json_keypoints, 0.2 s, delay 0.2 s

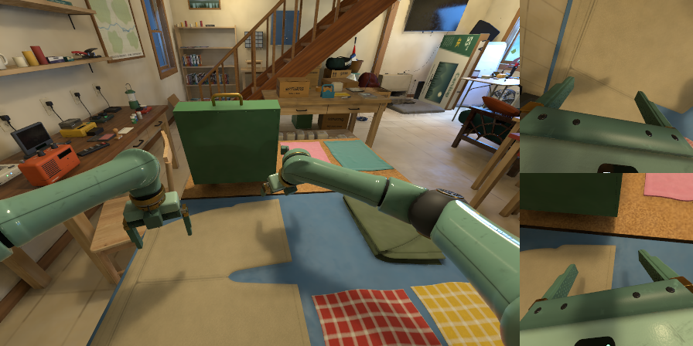R 654 -284 904, 61 -6 -79, 2 -100 9, 110. L 560 85 913, 0 0 -100, 0 -100 0, 110. Base. Head -20 34. Camera 145 -30 1339, 79 -28 -55, -34 -94 -1
{"right": {"points": [580.8, -276.6, 998.8, 652.4, -219.0, 897.9, 655.6, -348.4, 910.1]}, "left": {"points": [560.2, 84.9, 1033.1, 560.0, 20.0, 913.1, 560.0, 150.0, 913.2]}, "base": [0.0, 0.0, 0.000], "head": [-0.350, 0.601]}

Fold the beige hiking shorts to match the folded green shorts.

{"right": {"points": [586.1, -256.9, 1004.1, 659.7, -206.1, 901.0, 635.2, -333.8, 902.6]}, "left": {"points": [560.3, 84.9, 1033.3, 560.2, 20.1, 913.2, 560.2, 150.1, 913.4]}, "base": [0.1, 0.0, 0.000]}
